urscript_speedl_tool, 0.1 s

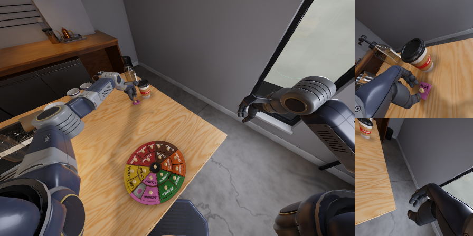R 280 380 328, 0 100 0, 1 0 100, 15, tips 15 32 124, 24 62 126, 6 61 125, -10 40 66, -21 39 59. L -304 527 636, 0 100 -1, -3 -1 -100, 21, tips 15 -29 124, 24 -65 125, 6 -65 125, -10 -40 66, -22 -39 59. Base. Camera 1531, 0 76 65, 100 0 0

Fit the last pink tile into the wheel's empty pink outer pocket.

speedl(in_tool([0.001, -0.004, -0.002, 0.00, 0.00, 0.00]), a=5) # right
rq_move(216) # right
set_thumb([0.000, 0.000, 0.000]) # right
set_index([0.000, 0.000, 0.000]) # right
set_middle([0.000, 0.000, 0.000]) # right
set_ring([0.000, 0.000, 0.000]) # right
set_little([0.000, 0.000, 0.000]) # right
speedl(in_tool([0.000, 0.000, 0.000, 0.00, 0.00, 0.00]), a=5) # left
rq_move(199) # left
set_thumb([0.000, 0.000, 0.000]) # left
set_index([0.000, 0.000, 0.000]) # left
set_middle([0.000, 0.000, 0.000]) # left
set_ring([0.000, 0.000, 0.000]) # left
set_little([0.000, 0.000, 0.000]) # left
set_base([0.000, 0.000, 0.00])
